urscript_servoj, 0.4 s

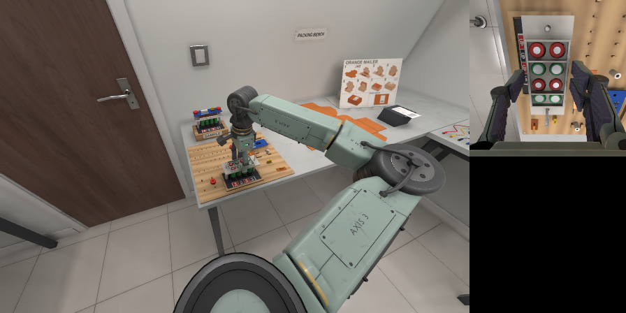R joints 57 102 -79 114 -74 94 -56, 661 14 77, 0 0 -100, 91 42 0, 64. Torso joints 590. Base. Head 4 44. Camera 238 6 517, 72 5 -70, 7 -100 0
servoj([0.9939, 1.7872, -1.3856, 1.9911, -1.2995, 1.6478, -0.9776])
rq_move(119)
set_torso([0.590])
set_base([0.000, 0.000, 0.0000])
set_head([0.0745, 0.7705])

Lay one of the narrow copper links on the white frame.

servoj([0.9943, 1.8090, -1.3551, 1.9745, -1.2704, 1.6707, -0.9848])
rq_move(121)
set_head([0.0724, 0.7703])
